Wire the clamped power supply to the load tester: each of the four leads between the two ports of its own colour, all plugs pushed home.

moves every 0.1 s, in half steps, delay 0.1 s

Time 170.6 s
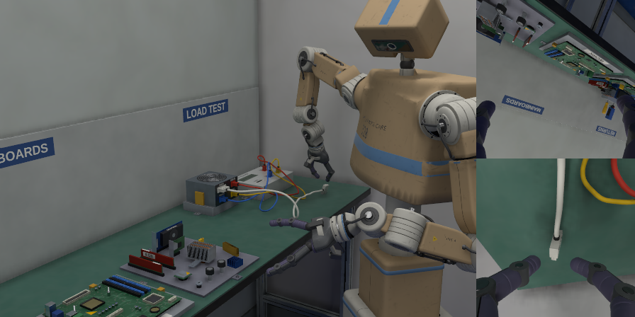C514 R581651755522589539427488567031t500476646i500523646e567533734 L518625529410535526490542410126t500575646i500426647e631624514

R502498500500498500500
R502496500
hold
R502500500502500500500
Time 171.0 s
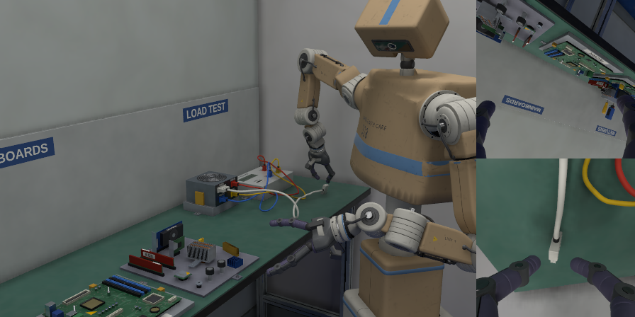C514 R581652755521589540425488566031t500476646i500523646e568534735 L518625529410535526490542410126t500575646i500426647e631624514

R506518506510502494500
R508536512520504490500e538592536
R510542518520502490500e554606538
R510538516514500492500e552594526
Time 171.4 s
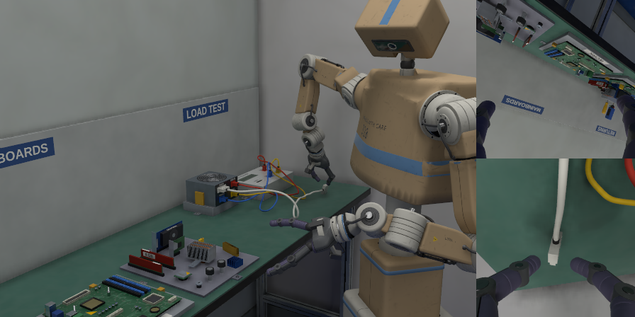C514 R582656757525585546426486566031t500476646i500523646e571543738 L518625529410535526490542410126t500575646i500426647e631624514

R510528510508500496500
R506522504t500505500i500496500
R504514502
R502508500t500505500i500496500
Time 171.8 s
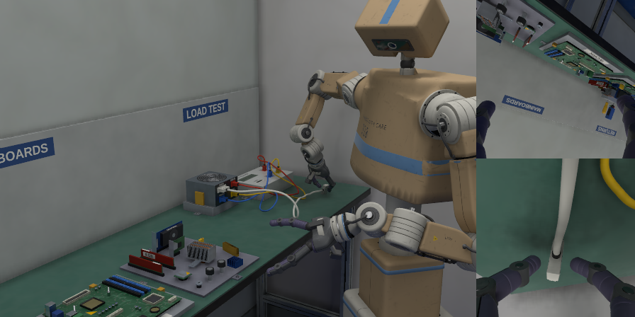C514 R583664760528581551426485565029t500477646i500523646e578557741 L518625529410535526490542410126t500575646i500426647e632624514

Rt500505500i500496500
Rt500505500i500496500
Rt500505500i500496500
R502498498t500505500i500496500
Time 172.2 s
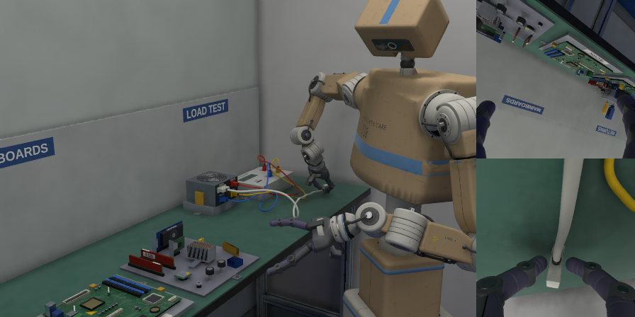C514 R583665760528581551426485565017t500484646i500518646e579559742 L518625529410535526490542410126t500575646i500426647e631624514

Rt500505500i500496500
Rt500505500i500496500
Rt500506497i500491496
R502494498t500517491i500474487
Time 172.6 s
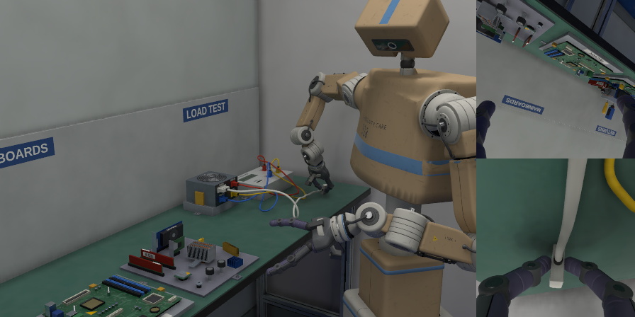C514 R583665760528581551426485565010t500489646i500515647e579559742 L518625529410535526490542410126t500575646i500426647e631624514

R502480498t500526483i500460474
R502462498498500498500t500528482i500459472
R504436496492494490500i500459472
R506414494482484482500e460388476
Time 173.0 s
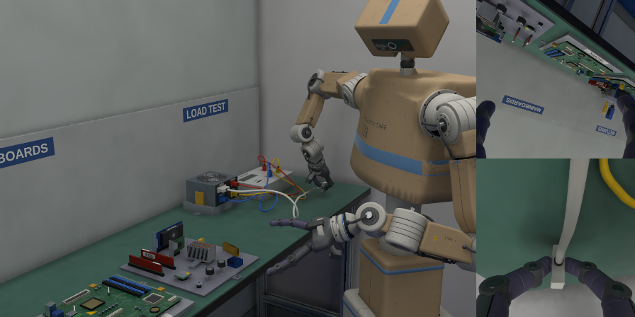C514 R583662760528582551425485565006t500491645i500514646e577554741 L518625529410535526490542410126t500575646i500426647e632624514

R500404490468472478500t500527484e460366458
R490404488458462476500e459360440
R474416488454454478500e457382430
R462430492454448482500e457412428
